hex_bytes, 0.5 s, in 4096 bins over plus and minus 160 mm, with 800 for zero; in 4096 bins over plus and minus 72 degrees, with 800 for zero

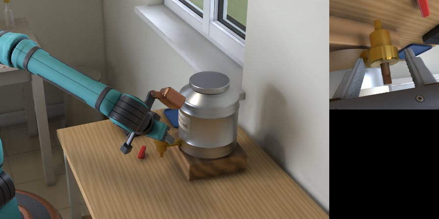R -16 879 1396, 37 71 60, -85 -1 53, 60. Camera 1843, 0 49 87, 100 1 0

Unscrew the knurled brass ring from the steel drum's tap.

7FC8097FF9C78029C2746
